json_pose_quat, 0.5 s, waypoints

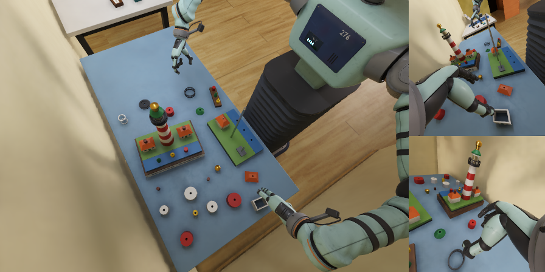R 459 -301 201, -13 42 -90, 95 30 0, 41, tips 12 3 98, 12 76 99, 5 36 62. L 473 316 203, -30 -12 -95, -36 93 0, 69, tips 13 1 104, 17 -80 107, 4 -80 105. Base. Camera 712 222 819, -24 -31 -92, -85 52 5
{"right": {"position": [0.459, -0.301, 0.201], "rotation": [0.180, -0.577, -0.785, -0.134], "gripper": 0.041, "thumb": [0.012, 0.003, 0.098], "index": [0.012, 0.076, 0.099], "middle": [0.005, 0.036, 0.062]}, "left": {"position": [0.473, 0.316, 0.203], "rotation": [0.161, 0.180, -0.970, 0.032], "gripper": 0.069, "thumb": [0.013, 0.001, 0.104], "index": [0.017, -0.080, 0.107], "middle": [0.004, -0.080, 0.105]}, "base": [0.000, 0.000, 0.000]}

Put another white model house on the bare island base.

{"right": {"rotation": [0.179, -0.580, -0.784, -0.131]}, "left": {"position": [0.477, 0.323, 0.119], "rotation": [0.141, 0.000, -0.990, -0.001], "gripper": 0.063, "thumb": [0.013, -0.002, 0.104], "index": [0.017, -0.080, 0.105], "middle": [0.004, -0.076, 0.105]}, "base": [0.000, 0.000, -0.001]}
